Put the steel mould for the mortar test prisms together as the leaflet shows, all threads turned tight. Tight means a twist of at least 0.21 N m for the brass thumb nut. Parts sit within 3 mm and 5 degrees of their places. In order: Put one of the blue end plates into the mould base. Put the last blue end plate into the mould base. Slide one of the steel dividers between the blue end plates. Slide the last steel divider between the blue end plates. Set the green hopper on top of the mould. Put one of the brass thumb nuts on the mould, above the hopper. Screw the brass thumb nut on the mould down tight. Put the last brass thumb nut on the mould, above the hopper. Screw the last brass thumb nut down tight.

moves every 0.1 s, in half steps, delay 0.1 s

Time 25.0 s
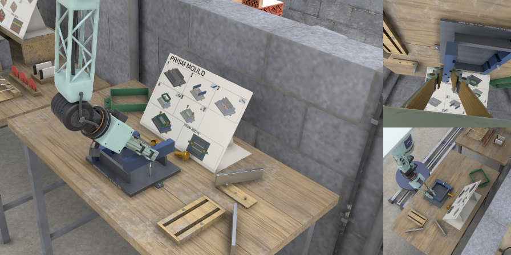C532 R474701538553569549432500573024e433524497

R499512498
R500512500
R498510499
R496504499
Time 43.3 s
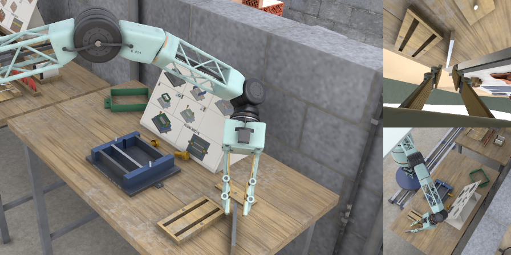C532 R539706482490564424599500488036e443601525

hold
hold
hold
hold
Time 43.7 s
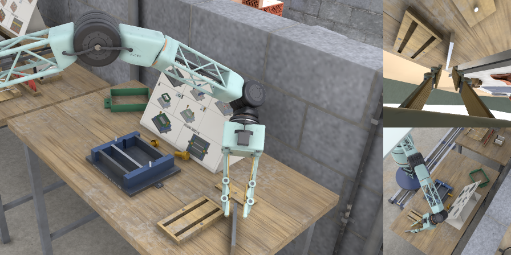C532 R539707482490564424599500488036e442604525

hold
R500518500
R500538500
R500550500
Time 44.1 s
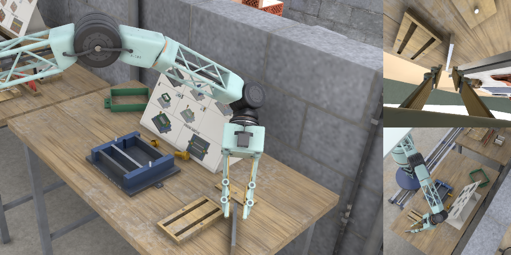C532 R539710482490564424599500488036e443604525

R500546500
R502538501
R502530501
R500516500
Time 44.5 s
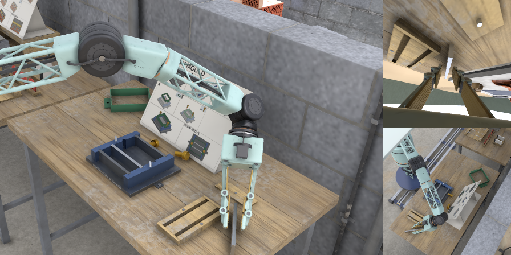C532 R540719482490564424599500487036e444611525

hold
hold
R500500500500500500465
R500500500
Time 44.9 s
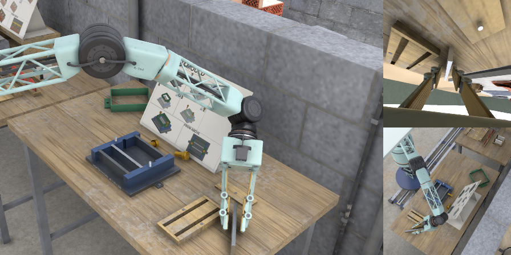C532 R539720482490564424599500488036e445612525

hold
hold
hold
hold
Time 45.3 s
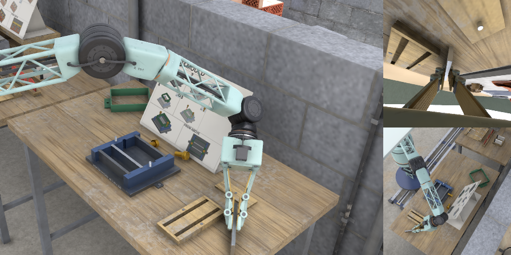C532 R540720482490564424599500487010e445612525

hold
hold
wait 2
R499474502501500498500
R494444507501498498500
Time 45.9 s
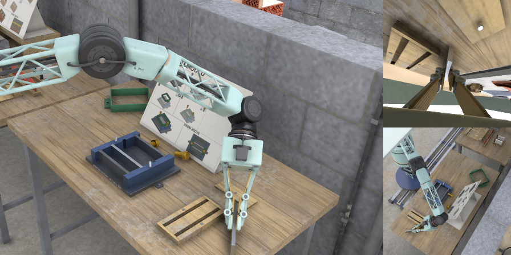C532 R539720482490564424599500488009e445612525

R474420526499492498500
R453418550494484498500
R435434572492480500500
R423454585493480504500
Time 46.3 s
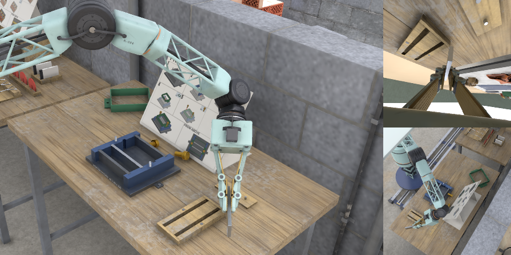C532 R533705489499562421600497497009e438594529

R418474590494480507500
R415482591494478507500
R413488591496476507500
R413490591498476506500
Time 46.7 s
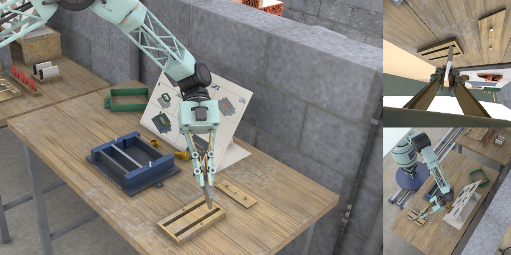C532 R516701507514557419599499517009e425574542

R415492591500478506500
R415490593501478504500
R415490591501476504500
R413490591503476503500
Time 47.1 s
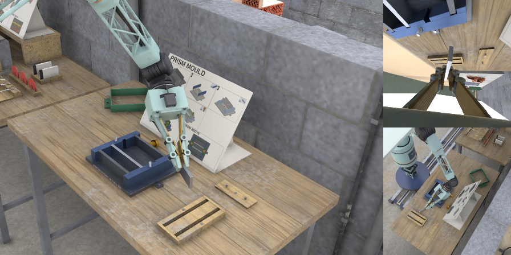C532 R498699526529557423593501536009e410560555

R413490591505476503500
R413490591507476504500
R413490591507476504500
R416492589509476505500
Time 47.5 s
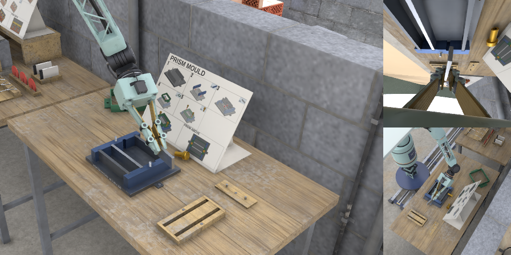C532 R480697545544559433584499554009e394548565

R422502583507478506500
R431516571504482507500
R456532546502490507500
R480540521
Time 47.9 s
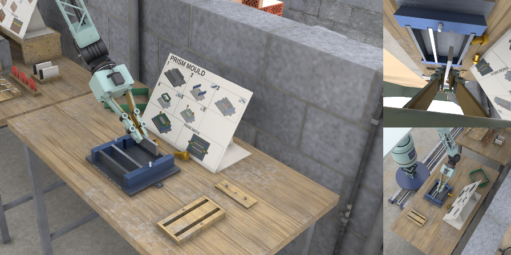C532 R464699561553563443574499567009e380540572

R497530505501500502500
hold
hold
hold
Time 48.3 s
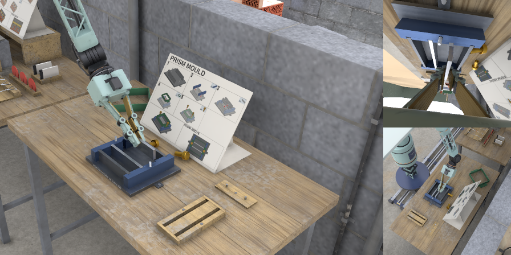C532 R463704562552564443574500567009e381544576

hold
hold
R501502502
R501508502498500501500
R502510501
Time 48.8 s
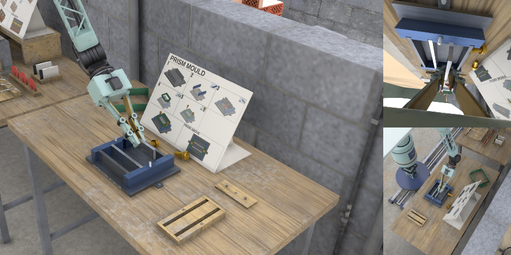C532 R463704562552564444574500567009e381543575

R500510500
R495506497
R493504496
hold
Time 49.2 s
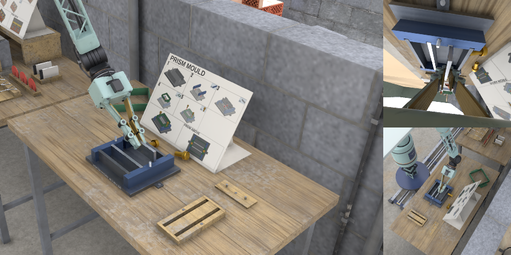C532 R463706562552564443574501567009e382545577

R498504499
R500502500500502500500
R502502501
hold
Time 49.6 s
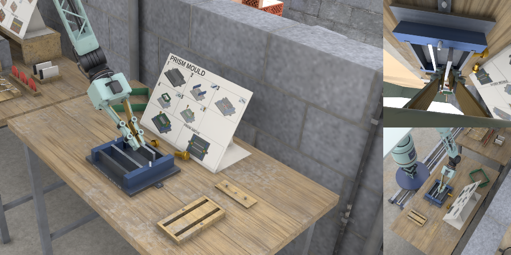C532 R463708562552564443574500568009e383546577

hold
R499498502
hold
R499502502
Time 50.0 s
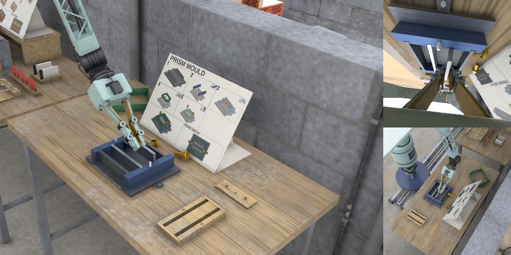C532 R463708562552564443574500568009e383546577

R500518500
R500538500
R500542500
R498532501
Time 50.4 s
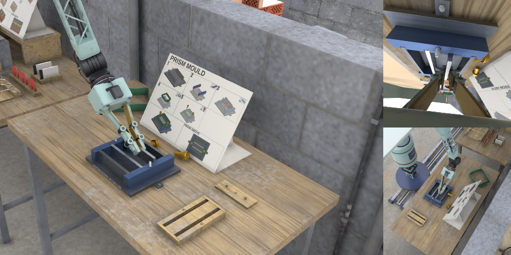C532 R463714562552564443574500567009e385549578

R498514501
hold
hold
R500502500499500502515
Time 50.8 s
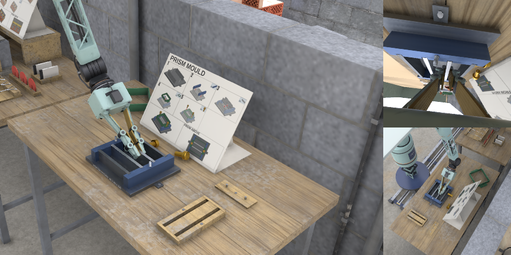C532 R463716562552564443574500568009e386553581

hold
hold
hold
hold
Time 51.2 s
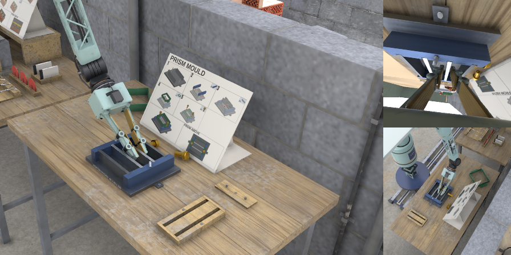C532 R463717562552564443574501568025e387553581

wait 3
R500476500
R500452500
R499432502502498499500
R499430512502494499540
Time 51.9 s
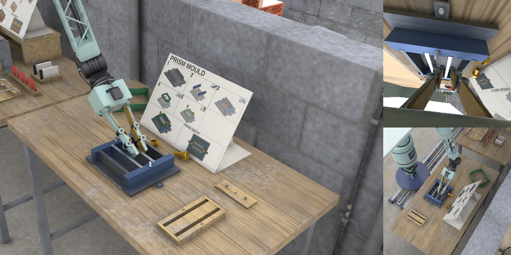C532 R463712562552564443574501568025e384549579

R495434542502484499540
R488444575502476499540
R486462600501470498540
R484480612501468498540
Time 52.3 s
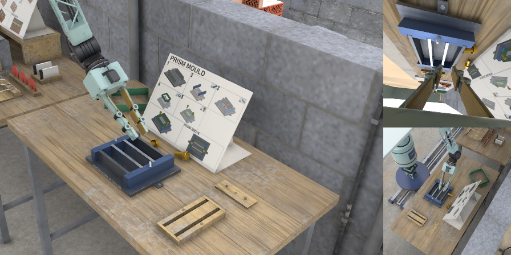C532 R461698570558565451566498575039e374538575

R483496616500468500540
R483502618500468500540
R483504618502466501540
R483508618502466501540
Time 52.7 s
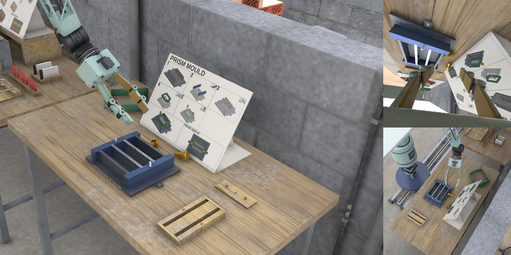C532 R458696594568564465547499588096e365536582

R481506615502468499540
R483508618502468499540
R483506618502468499537
R483506618502468501500
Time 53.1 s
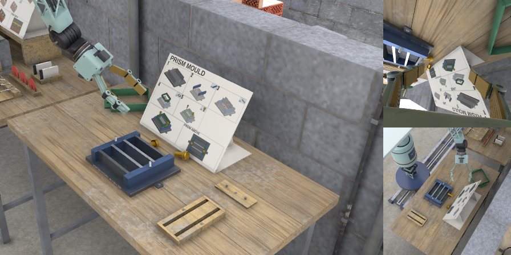C532 R454697619574564481526499596154e359538590

R483508618504470501500
R483510616504470499500
R483516616502470499500
R482522613502470499500
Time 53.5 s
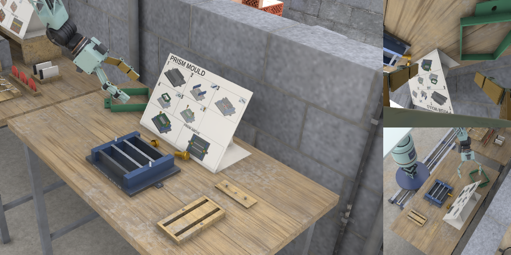C532 R450698643577564496506498600176e354542596

R485536604502472501500
R487550588500474500500
R493556556499482502500
R498550524499488502500
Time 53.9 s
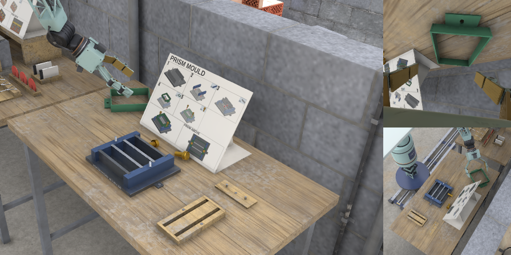C532 R446705664576564509488500599176e352549604

R500530506
hold
hold
hold
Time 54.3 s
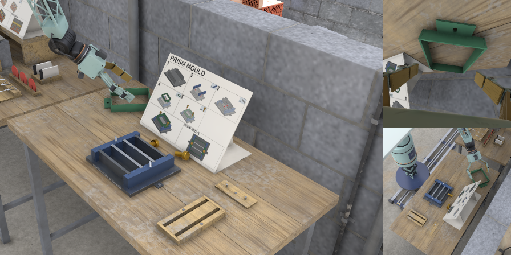C532 R446712668576564512484501599176e354554608

hold
hold
R499526502
R499552504
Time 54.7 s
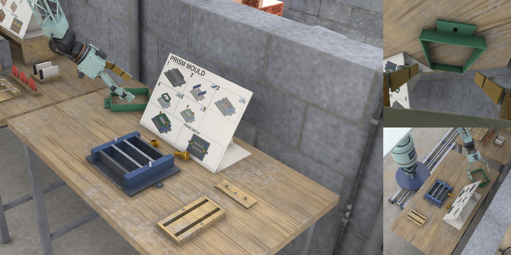C532 R446712668575564513483500599176e354554607

R499560504
R498546499
R498524499
R500510500
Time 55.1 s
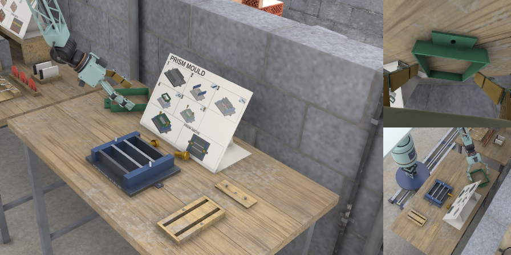C532 R445722668576564513483500599176e356561612

hold
R500498500500500500463
hold
hold
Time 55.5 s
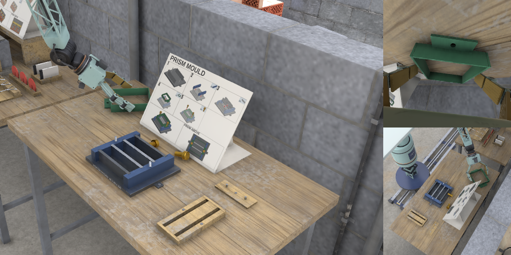C532 R446723668576564513483500599176e357562613

hold
hold
hold
hold
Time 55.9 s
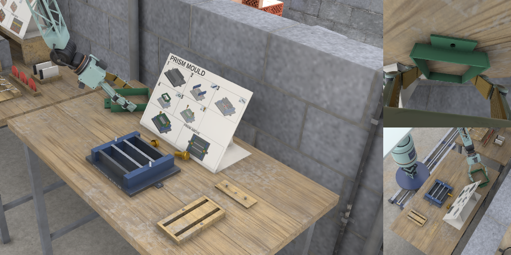C532 R445723668576564513483500599149e357562613

hold
hold
hold
R500474500502502501500
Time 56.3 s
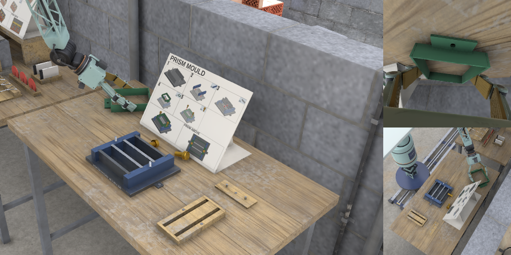C532 R445723668576564513483500599149e357562613

R497444495
R481418472502508501500
R466414449504512499500
R449430426500516500500
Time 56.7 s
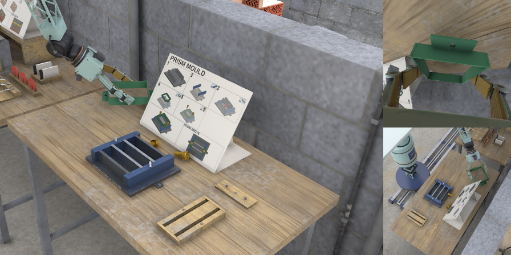C532 R443711665576564512486498599149e354554608

R441452410496516501500
R449470397493520502500
R465478385491522502500
R487484378491526504500
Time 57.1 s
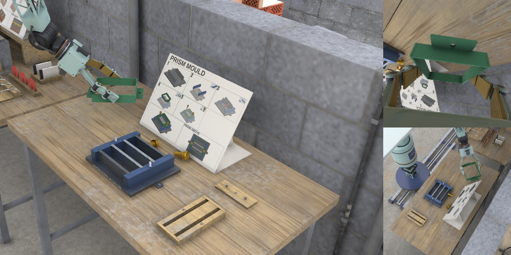C532 R432702645576564503497498600149e346541600

R504486377493528502500
R519490377495532503500
R528490379496534501500
R537490379496534499500
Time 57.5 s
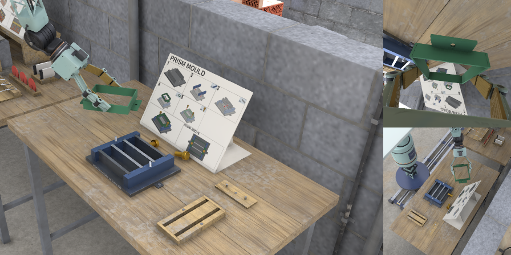C532 R434699620574566487516501599149e347534592

R540492382496536499500
R544494383497536497500
R548494384499536498500
R550494385499536496500
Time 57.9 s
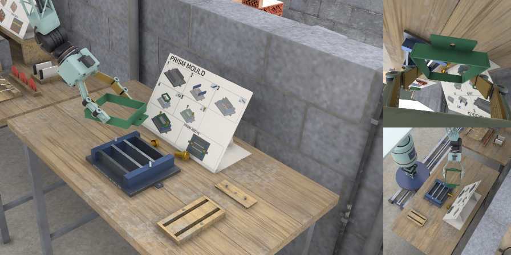C532 R442697595569566469539502592149e356533585

R550494385499538496500
R549496387499538496500
R547498386501536496500
R545506394499530496500
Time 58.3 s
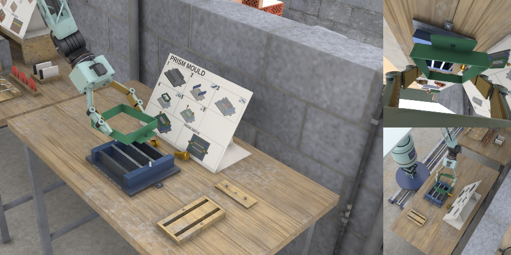C532 R453696572559565453562500578149e367534577

R539514409499524498500
R524526442497514497500
R510532472496506499500
R502524494
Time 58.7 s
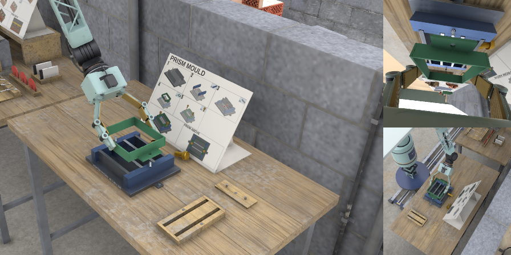C532 R460700556552565444573500568149e378537570

R502510499
hold
R500500500502500501500
hold
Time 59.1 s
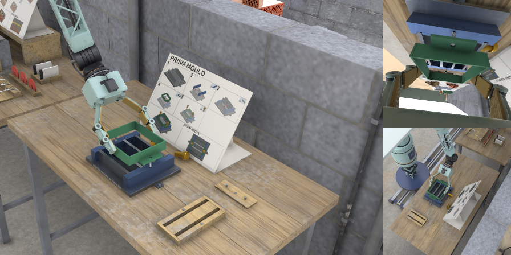C532 R460703555552564444573501568149e380540572

R500502500
R500508500
R500510500
R500510500
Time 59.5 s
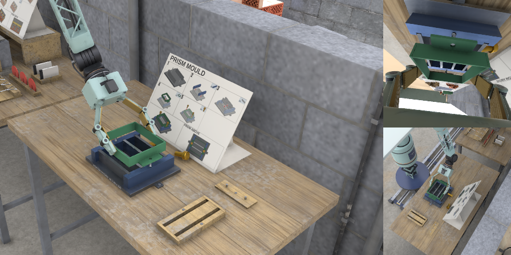C532 R460704555552564444573500568149e381541572

R500510500
R500510500
R500512500
R499516502
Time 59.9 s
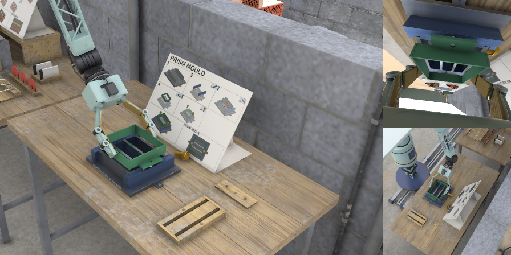C532 R460707555552564444573500568149e382543573

R499516502
R498512499
R498506499
hold
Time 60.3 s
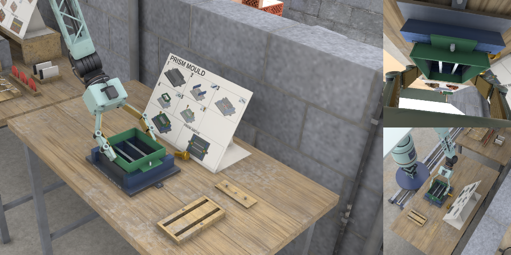C532 R460710555552564444573500568149e384545575

hold
R500502500500500500523
hold
hold
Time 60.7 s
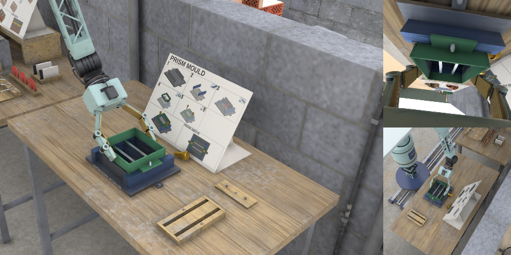C532 R460710555552564444573500568152e384545575

hold
hold
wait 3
R500476500
R500454500502498501500
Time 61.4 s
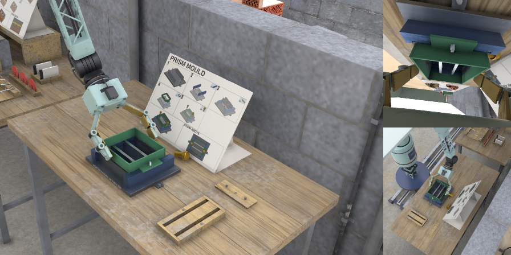C532 R460710555552564444573500568172e384545575

R500444500505490503500
R506450502507478506460
R512458503512466508460
R517462507518456511460
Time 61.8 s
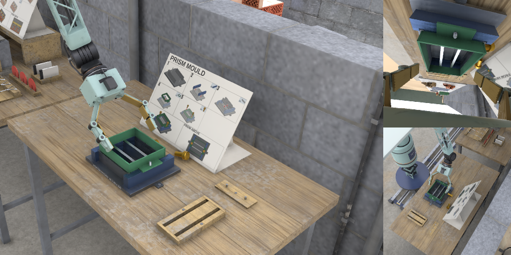C532 R460700556555566450568500574171e378535568

R527470509521450514460
R536476514523448514460
R541486517521450516460
R540492519516452517460
